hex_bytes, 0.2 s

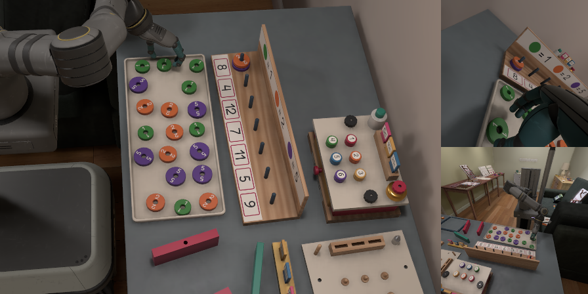R -61 1186 945, 1 100 0, 96 -1 -28, 43, tips 12 11 104, 17 67 105, 4 68 105. Base. Camera 1226, 5 86 51, 100 -6 0

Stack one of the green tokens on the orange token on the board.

800800800800800800777800800800800800800800800800800800800
